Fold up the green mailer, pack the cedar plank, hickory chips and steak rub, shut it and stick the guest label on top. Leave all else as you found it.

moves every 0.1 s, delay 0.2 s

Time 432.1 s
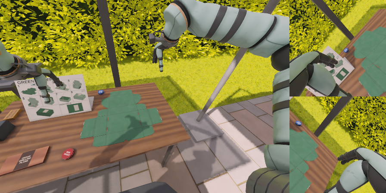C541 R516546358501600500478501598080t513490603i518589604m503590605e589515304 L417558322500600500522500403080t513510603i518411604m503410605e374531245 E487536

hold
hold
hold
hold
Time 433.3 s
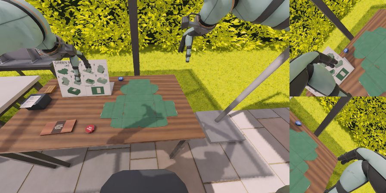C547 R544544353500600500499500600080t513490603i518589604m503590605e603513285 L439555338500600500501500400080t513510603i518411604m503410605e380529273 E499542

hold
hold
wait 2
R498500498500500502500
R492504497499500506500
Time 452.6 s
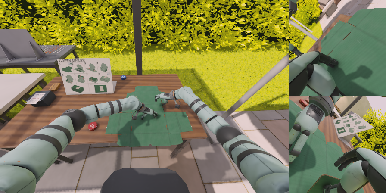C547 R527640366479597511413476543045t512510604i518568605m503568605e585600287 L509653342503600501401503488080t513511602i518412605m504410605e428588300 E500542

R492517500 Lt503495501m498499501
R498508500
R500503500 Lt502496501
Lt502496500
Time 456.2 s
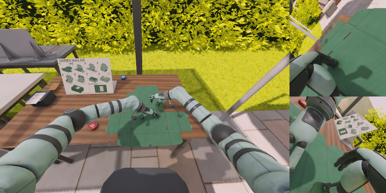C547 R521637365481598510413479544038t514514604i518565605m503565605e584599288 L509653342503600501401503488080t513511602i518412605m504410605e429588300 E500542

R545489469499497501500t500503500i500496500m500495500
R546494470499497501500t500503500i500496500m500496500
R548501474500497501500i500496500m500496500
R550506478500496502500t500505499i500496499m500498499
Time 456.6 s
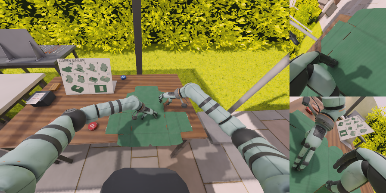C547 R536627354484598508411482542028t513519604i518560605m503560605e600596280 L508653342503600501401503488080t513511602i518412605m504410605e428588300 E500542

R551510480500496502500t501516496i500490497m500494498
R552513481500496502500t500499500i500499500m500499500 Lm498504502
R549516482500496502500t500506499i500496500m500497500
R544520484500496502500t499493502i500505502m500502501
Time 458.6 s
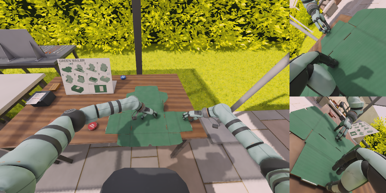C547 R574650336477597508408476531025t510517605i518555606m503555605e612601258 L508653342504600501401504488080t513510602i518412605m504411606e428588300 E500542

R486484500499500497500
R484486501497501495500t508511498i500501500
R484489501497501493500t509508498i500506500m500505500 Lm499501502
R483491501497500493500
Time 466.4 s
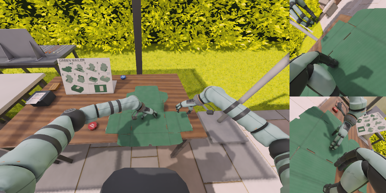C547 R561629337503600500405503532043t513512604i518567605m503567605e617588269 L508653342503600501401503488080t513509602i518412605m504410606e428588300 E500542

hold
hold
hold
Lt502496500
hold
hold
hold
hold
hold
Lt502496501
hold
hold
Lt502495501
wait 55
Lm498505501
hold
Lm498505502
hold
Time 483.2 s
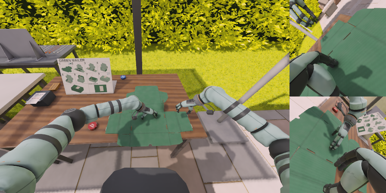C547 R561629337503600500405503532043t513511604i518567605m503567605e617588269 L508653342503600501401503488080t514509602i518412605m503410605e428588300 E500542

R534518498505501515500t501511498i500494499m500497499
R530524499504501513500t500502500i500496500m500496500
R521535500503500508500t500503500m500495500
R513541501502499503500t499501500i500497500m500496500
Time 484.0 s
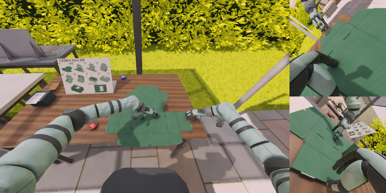C547 R578649337477597508408476531020t513523604i518556605m503557605e613600258 L508653342503600501401503488080t514509602i518412605m503410605e428588300 E500542

R493501500t502518494i499487496m500493498
R493500501t502515496i499491497m500495498
R494500501t501496502i500507502m500503501 Lt503496501
R494498501
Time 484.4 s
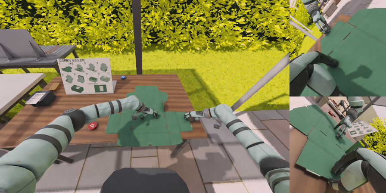C547 R576652337477597508408476531011t512527603i518548603m503553604e612602258 L508653342503600501401503488080t514510601i518412605m503410605e428588300 E500542

R494491501t502496502m500504502 Lt503495501
R494485501t502498501
R493481500t503500500 Lt502495501m498502502
R491482500499500499500t503499499i500503500m500503500
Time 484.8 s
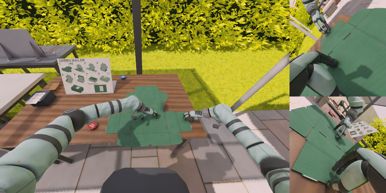C547 R575651337477597508408476531021t511521605i518554605m503555605e612601258 L508653342503600501401503488080t514510602i518412605m503411605e428588300 E500542

R489485501498500497500t503500499i500505500m500504500
R488487502498500494500t500500499i500503500m500503500 Lt502495501
R488489502498500493500t499495500i500507500m500507500
R487490502497500493500t499495500i500506500
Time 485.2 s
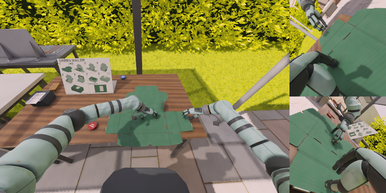C547 R571643337480598507408479531026t514519605i518558605m503558605e615598259 L508653342503600501401503488080t514509602i518412605m503410605e428588301 E500542

R486492502497500493500 Lm499503502
R486492502498499493500
R486493502497499493500t500494500i500506500m500506500 Lt502496501
R486495501497500493500
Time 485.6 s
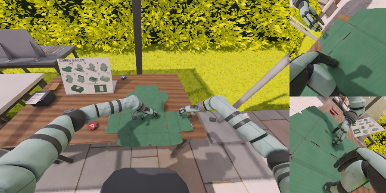C547 R566640337491600503406490532037t513515605i518564605m503564605e616595263 L508653342503600501401503488080t514509602i518412605m503410605e428588300 E500542

R485496501498500492500m500504500
R485497501498500492500 Lm498503502
R485497502497500493500t500493500i500506500m500506500
R485498502497500493500
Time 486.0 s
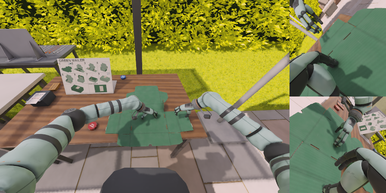C547 R560637337502600500405502532047t513510605i518570605m503570605e614592268 L509653342503600501401503488080t514509602i518412605m504410605e428588300 E500542

R484500502498500493500
R484501501498500493500 Lt502497500
R485501501497500493500
R489500501498500495500t500504500i500496500m500496500
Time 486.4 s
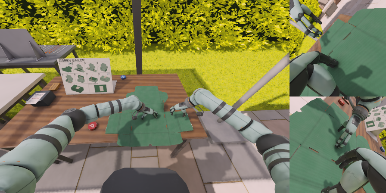C547 R554637338514599496406514531059t513504605i518575605m503575605e611590275 L509653342503600501401503488080t514509602i518412605m504410605e428588300 E500542

R499499500500500501500i500495500m500495500
R511496500502500507500t500504500i500495500m500495500
R520492499503500511500t500504500i500495500m500495500 Lt501497501
R524487499504500511500t500504500e516501478
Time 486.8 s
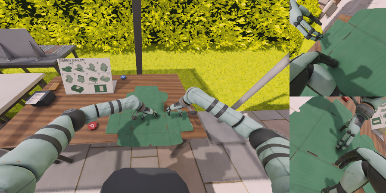C547 R550637338519598494407520531054t513505605i518572605m503572605e608589278 L509653342503600501401503488080t514509602i518412605m504410605e428588300 E500542

R523481500503500508500t500504500
R518479500502500505500t500505500i500497500m500498500
R509487501t499500500i500499500m500499500
Rt500501500
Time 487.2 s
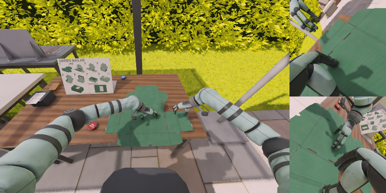C547 R559632338505600499405505532045t513510605i518568605m503568605e615589271 L508653342503600501401503488080t514509602i518412605m503411605e428588300 E500542

R500500501499500500500i500501500
hold
Lt501497500m498502501
hold
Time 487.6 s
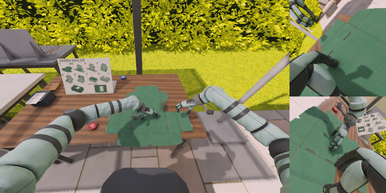C547 R561629338503600499405503532043t513511605i518567605m503567605e616587269 L509653342503600501401503488080t514509602i518412605m503411605e428588300 E500542

hold
hold
hold
hold
hold
hold
Lm499502502
hold
Lt501496501
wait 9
Lt501497500
hold
hold
hold
hold
hold
hold
Lm498503501
Lt501496501
hold
hold
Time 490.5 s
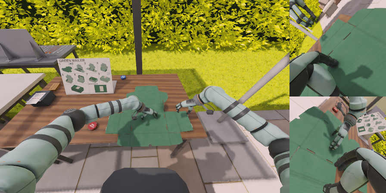C547 R561629337503600499405503532043t513512605i518567605m503567605e616587269 L508653342503600501401503488080t514509602i518412605m504410605e428588300 E500542

hold
Lm498502502
hold
hold
Lt500496501
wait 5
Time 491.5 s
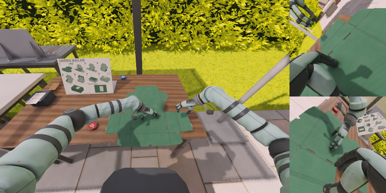C547 R561629337503600499405503532043t513512605i518567605m503567605e616587269 L509653342503600501401503488080t513509602i518412605m503410605e428588300 E500542

Lt501497500
hold
hold
hold
hold
hold
Lm499502502
hold
hold
hold
hold
Lt500496501
hold
hold
hold
hold
hold
hold
hold
Lt500497500
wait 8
Lm498502501
Lt500496501
hold
hold
Lm498502501
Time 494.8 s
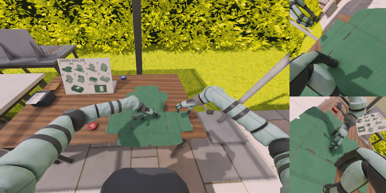C547 R561629337503600499405503532043t513512605i518567605m503567605e616587269 L509653342503600501401503488080t513509602i518412605m503410605e428588300 E500542

hold
hold
hold
hold
Lm499502502
hold
hold
hold
Lt500497500
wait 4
Lm498503503
Lt500496501
hold
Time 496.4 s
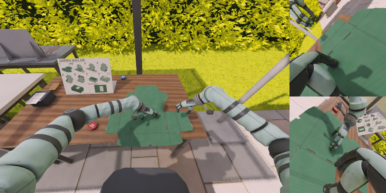C547 R561629337503600499405503532043t513512605i518567605m503567605e616587269 L509653342503600501401503487080t513509602i518412605m503410605e428588300 E500542

hold
Lm499503501
hold
hold
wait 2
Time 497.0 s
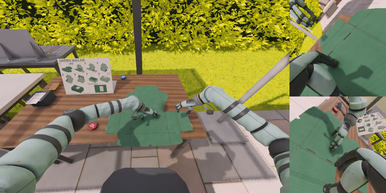C547 R561629338503600499405503532043t513512605i518567605m503567605e616587270 L509653342503600501401503488080t513509602i518412605m503410606e428588300 E500542

hold
hold
hold
Lt500497500
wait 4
Lm498503501
hold
Lt500496501
hold
hold
Lt500495501
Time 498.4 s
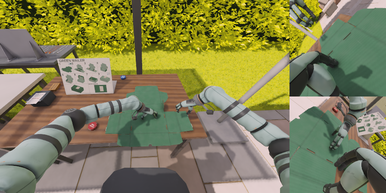C547 R561629337503600499405503532043t513512605i518567605m503567605e616587269 L509653342503600501401503488080t513509602i518412605m503410605e428588300 E500542

hold
hold
Lm499503502
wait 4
Lm499503503
hold
hold
Lt499496501
Lt499497501
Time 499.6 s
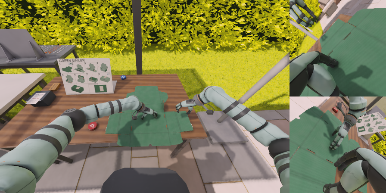C547 R561629338503600499405503532043t513512605i518567605m503567605e617587270 L509653342503600501401503487080t514509602i518412605m504410606e428588300 E500542

hold
Lt499497500m499503501
hold
hold
Lm498502501
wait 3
R515504501502500507500
R530510501505500515500
R533516500506500516500
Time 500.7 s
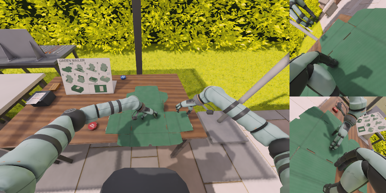C547 R561629338503600499405503532043t513512605i518567605m503567605e616587270 L509653342503600501401503487080t513509602i518412605m503410605e428588300 E500542

R529522501505500513500
R520534501503500509500 Lt500496501
R511542501501500504500 Lt500496501
R503536501500500501500 Lm499502501
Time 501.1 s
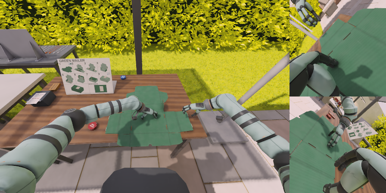C547 R573636338481598507407480531043t513512605i518567605m503567605e617594260 L508653342503600501401503487080t513509602i518412605m503410605e428588301 E500542

R497524501
R495512501 Lm499502502
R494503501
R493500500
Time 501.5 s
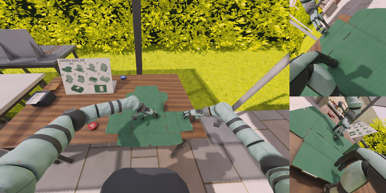C547 R575651338477597508408475531043t513512605i518567605m503567605e612601260 L508653342503600501401503487080t513509602i518412605m503410605e428588300 E500542

R493500500
R495500501
R497500501t501501500i500501500m500501500
R495495501 Lt500497500
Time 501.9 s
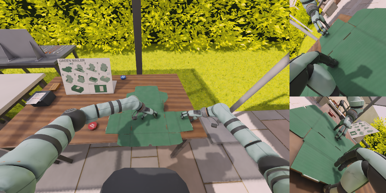C547 R573651338477597508408476531044t512510605i518567605m503567605e611602260 L508653342503600501401503487080t513509602i518412605m503410605e428588301 E500542

R492489501
R490483501t502504500
R488481500t502506500
R485482500
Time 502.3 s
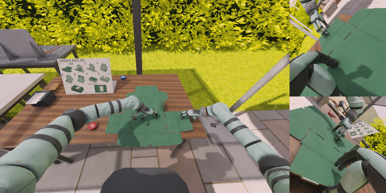C547 R571649338478597508408476531048t511507604i518568605m503568605e612601260 L508653342503600501401503487080t513509602i518412605m503410605e428588300 E500542

R483483501t502506500
R482486501t503507500
R480488500
R478491500t502507500 Lt500496501m499502501
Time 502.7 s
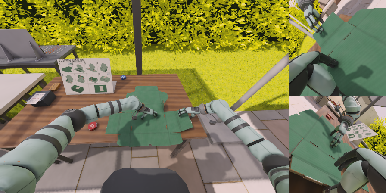C547 R566642338478597508408476531047t512508604i518568605m503568605e613599260 L508653342503600501401503487080t513509602i518412605m503410605e428588300 E500542

R478493500
R478496500
R480499500
R491499501
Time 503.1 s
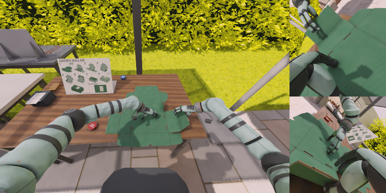C547 R557638337478597508408476531043t513512604i518568605m503568605e613599261 L508653342503600501401503487080t513509602i518412605m503411605e428588300 E500542

R503498501t502505500
R512494501499500497500
R517489502497500492500t502505500 Lm499502502
R517482502496500487500
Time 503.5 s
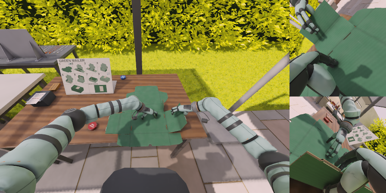C547 R554637337477597508408476531045t513510604i518568605m503568605e612599262 L508653342503600501401503487080t513509602i518412605m503410605e428588301 E500542

R514478502495501486500t500501500 Lm499502502
R508484502497501491500
R502493502499500496500t500499500
Rt500498500 Lt499497500
